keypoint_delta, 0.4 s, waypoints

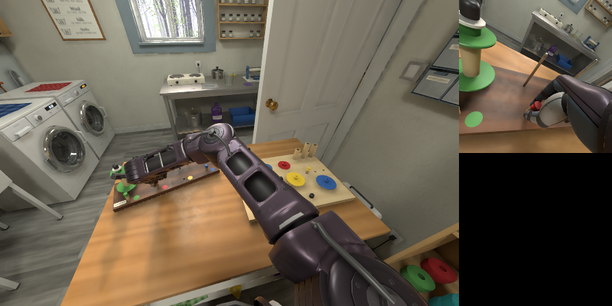R -301 490 403, -18 98 0, 3 0 100, 2, tips 13 29 105, 13 50 106, 6 38 52, -9 36 47, -18 35 43. Base. Head -32 39. Camera 551, 0 64 77, 100 0 0

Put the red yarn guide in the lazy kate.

R500502500500500504500500496t501512496i502487495m500500500r500500500l500500500 B500500500 E500500
